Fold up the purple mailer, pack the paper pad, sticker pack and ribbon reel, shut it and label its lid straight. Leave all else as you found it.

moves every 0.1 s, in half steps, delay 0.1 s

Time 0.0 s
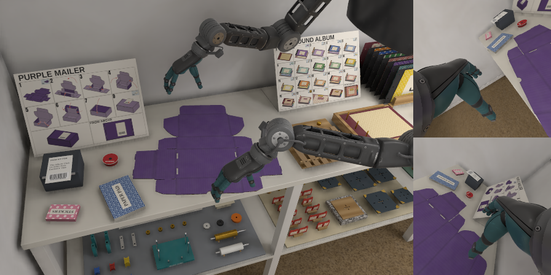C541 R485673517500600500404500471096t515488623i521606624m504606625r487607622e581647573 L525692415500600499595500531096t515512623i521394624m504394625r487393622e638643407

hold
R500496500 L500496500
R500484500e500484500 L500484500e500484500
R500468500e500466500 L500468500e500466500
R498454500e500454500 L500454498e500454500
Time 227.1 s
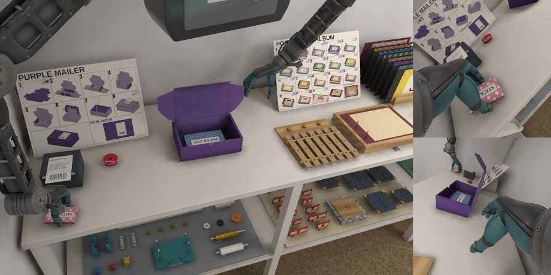C541 R557696543485596475402482492083t515498625i521595626m504596626r488597622e624575543 L396722414500600503500503400052t516496624i521428626m504428626r487427622e395587397

Lt500477499i499512497m500505498r500503499
Lt501479499
L502506501t501478499i500512498m500506499
hold
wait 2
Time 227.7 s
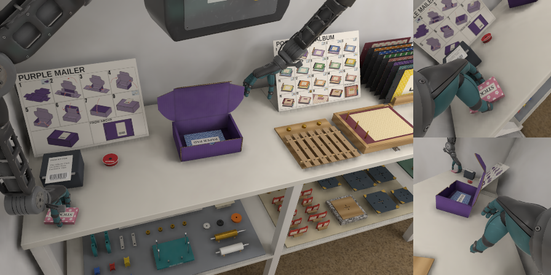C541 R557696543485596475402482492083t515498625i521595626m504596626r488597622e624575543 L396722414500600502500502400050t516494624i521429626m504429625r487428621e395586397

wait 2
L502504501
L502496501
L503478499
L501438498
L504406502
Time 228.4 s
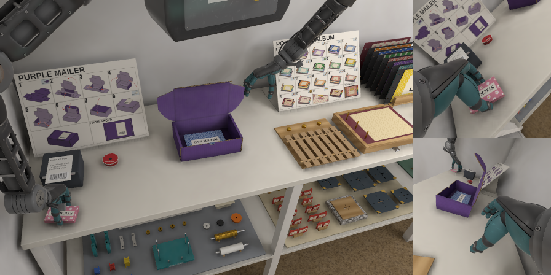C541 R558696543485596475402482492083t515498625i521595626m504596626r488597622e624575543 L396719414500600502501502400049t516493624i521429626m504429625r487428621e394585397

L525400513500498500500
L551418527500496500500
L576448540500494500500
L592474549500492500500
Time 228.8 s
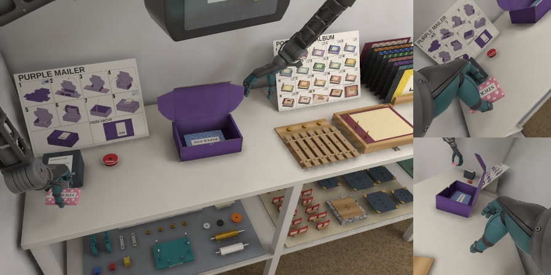C541 R557696543485596475402482492083t515498625i521595626m504596626r488597622e624575543 L403700418499600502502502400049t516493624i521429626m504429625r487428621e384567399

L601488553500492500500
L600492555501494498500t499479498
L599492557501494498500e525530482
L597494560501494498500
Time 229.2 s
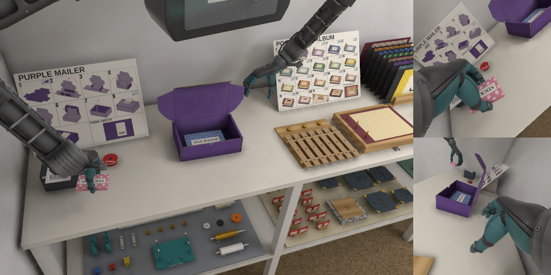C541 R557696543485596475402482492083t515498625i521595626m504596626r488597622e624575543 L426697431499600502509502400049t515493624i521429626m504429625r487428621e388569396

L591496567500496500500
L588500569500496500500
L586500573501496498500
L587500575501494498500
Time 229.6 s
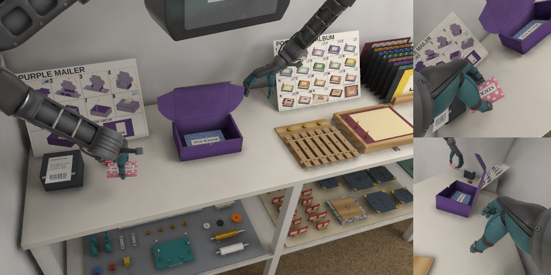C541 R557696543485596475402482492083t515498625i521595626m504596626r488597622e624575543 L445697445500600503512503401049t515493624i521429626m504429625r487428621e397579391

L585500575500494500500
L585500574500496500500
L585500575500496500500
L586500573500496500500
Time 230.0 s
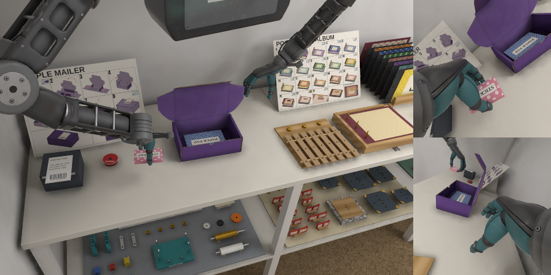C541 R557696543485596475402482492083t515498625i521595626m504596626r488597622e624575543 L463697461499600502516503401049t515493624i521429626m504429625r487428621e411593389

L586500573501496498500
L585500574501496498500
L585500574500494500500
L588500574500494500500
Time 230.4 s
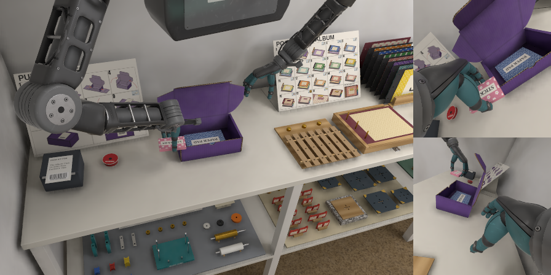C541 R557696543485596475402482492083t515498625i521595626m504596626r488597622e624575543 L478697474499600503519503402049t515493624i521429626m504429625r487428621e424603391

L589500572
L588502569500496500500
L592502562
L596502558501496498500t501479498r500501500
